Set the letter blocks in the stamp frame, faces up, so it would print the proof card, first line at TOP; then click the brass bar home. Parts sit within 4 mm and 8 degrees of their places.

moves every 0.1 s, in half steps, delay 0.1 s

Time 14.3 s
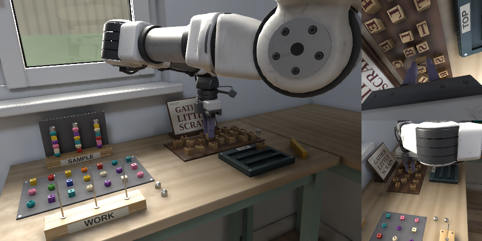C516 R523576463500600500531500405025e472497390

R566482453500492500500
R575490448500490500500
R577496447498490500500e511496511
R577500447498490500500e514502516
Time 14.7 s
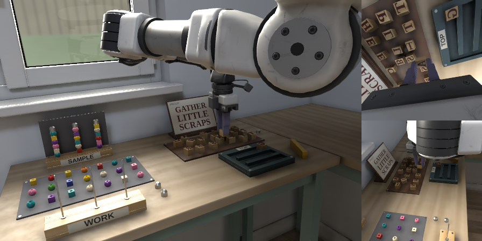C516 R537572453500600500537501407025e474495391

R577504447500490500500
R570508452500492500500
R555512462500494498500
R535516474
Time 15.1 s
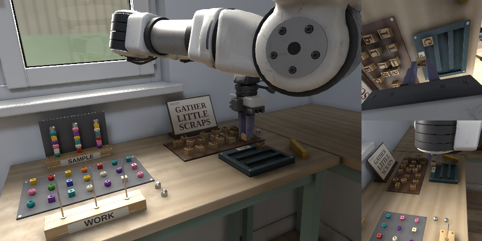C516 R552574442500600500543500410025e478495395

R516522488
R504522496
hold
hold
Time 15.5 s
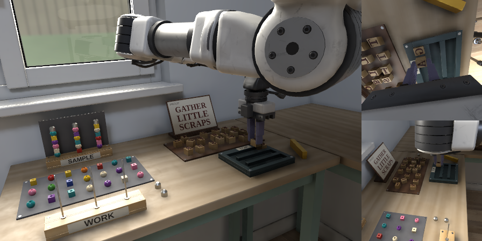C516 R555578440500600500544500410025e478497396

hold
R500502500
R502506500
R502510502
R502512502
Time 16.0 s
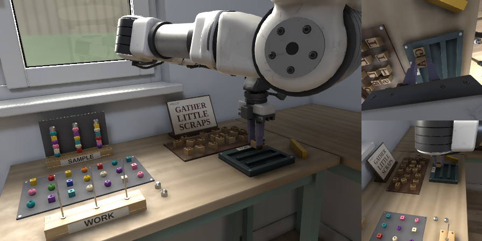C516 R555578440500600500544500410025e479498396

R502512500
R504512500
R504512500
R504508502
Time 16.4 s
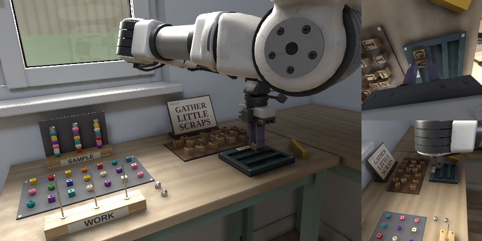C516 R556581440500600500544500410025e479499397

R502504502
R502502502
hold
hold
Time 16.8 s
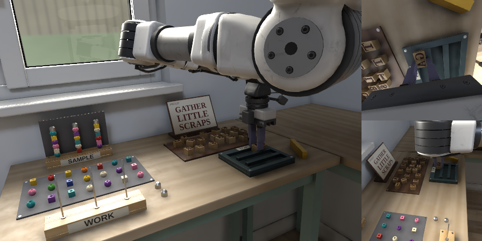C516 R556582440500600500544500410025e480499397

R502500500500502500510
R502500500500502500505
hold
hold
hold
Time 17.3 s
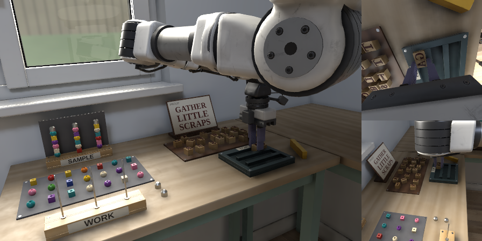C516 R556582441500600500543500410031e480499398

hold
R498494500
R498478500
R497464508500498500503
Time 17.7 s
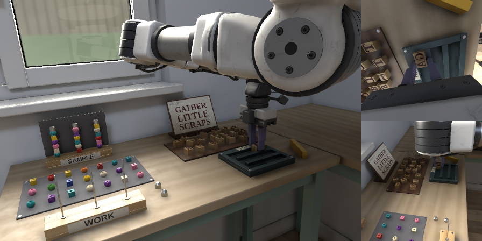C516 R556580441500600500543500410030e480498397

R495468530
R490482553500498500508
R486492571500498500500
R485496575500496500500
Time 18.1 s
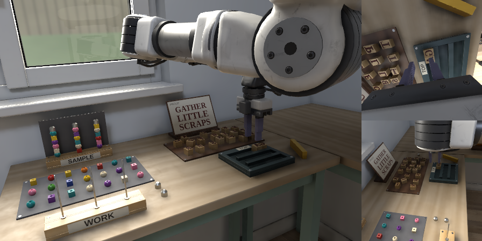C516 R554575450500600500545500410038e482497399

R485504573
R486510567500498500500
R490514551
R494512534
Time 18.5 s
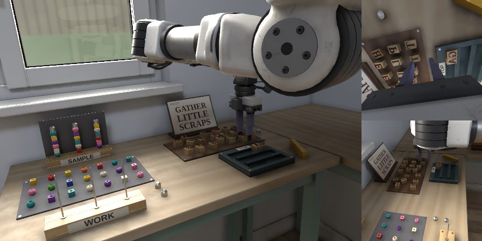C516 R551577464500600499546499411038e487499403

R496506516
hold
hold
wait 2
R502510500500498500500
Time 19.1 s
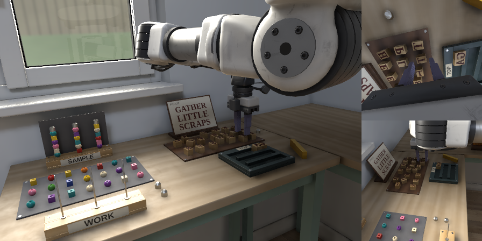C516 R551578466500600500546500411038e488500403

R502522500
R502526500
R500520500
R500510500
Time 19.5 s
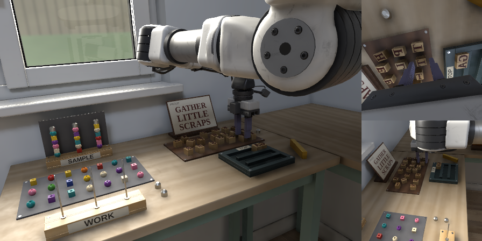C516 R551582466500600500547500412038e488502404

hold
hold
R500500500500500500476
hold
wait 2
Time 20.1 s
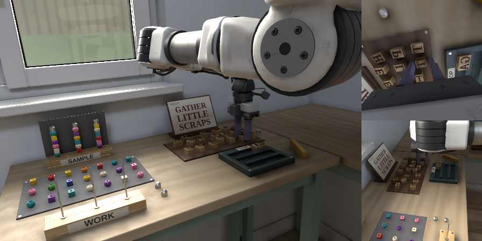C516 R551582466500600500547500412034e488503404

hold
hold
R500486500
R500464500
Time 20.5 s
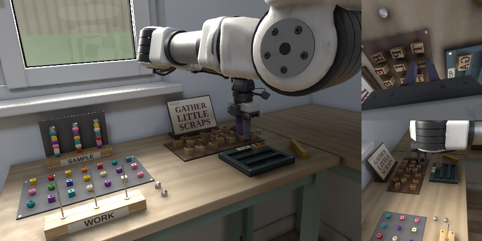C516 R551582466500600500547500412025e488502404

R500452486
R498460462
R497474439500502500500
R497484425
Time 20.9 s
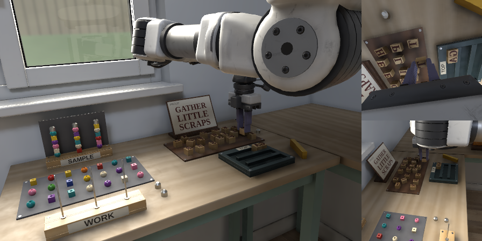C516 R551573459500600500546500411025e484497400

R498494417500504500500
R498502417
R497508425498502500500
R497512443498502500500
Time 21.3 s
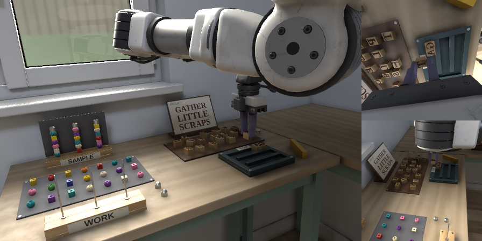C516 R550573442500600501545500410025e476494394

R500518466
R502524486
R500522496
hold
